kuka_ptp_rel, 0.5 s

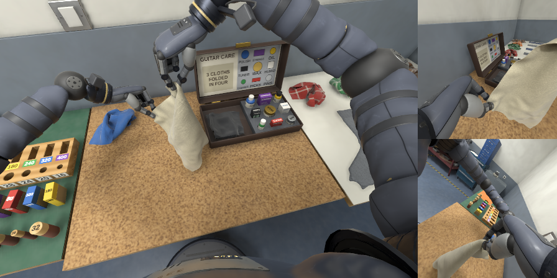R joints 86 27 -65 93 113 -76 -34, 473 18 354, -3 14 -99, -19 97 14, 0, tips 14 41 123, 17 52 124, 7 45 63, -10 43 56, -22 42 51. L joints 59 45 -61 86 105 -55 -1, 564 114 177, -32 -50 -80, -81 59 -5, 0, tips 16 -41 125, 17 -53 126, 6 -45 63, -10 -43 56, -22 -42 51. Torso joints 746. Base. Head -8 55. Camera 122 -10 626, 57 -8 -82, -14 -99 0

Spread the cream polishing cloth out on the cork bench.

R: PTP_REL {A1 0.69, A2 0.71, A3 -1.25, A4 0.82, A5 0.00, A6 1.54, A7 1.19}
L: PTP_REL {A1 0.92, A2 0.62, A3 -1.46, A4 0.06, A5 0.88, A6 0.84, A7 -0.38}
